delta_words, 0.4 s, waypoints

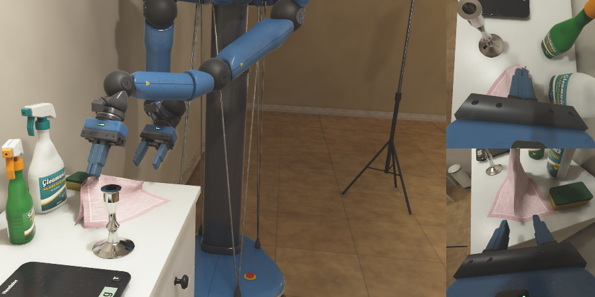R -204 450 1234, -27 56 -78, -95 -1 32, 51. L -290 391 1001, -17 81 -55, -95 0 30, 2. Camera 1317, 1 31 95, 100 -4 0

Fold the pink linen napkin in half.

R right 3 down 7 near 1 cw 1 close 1 L right 0 close 2
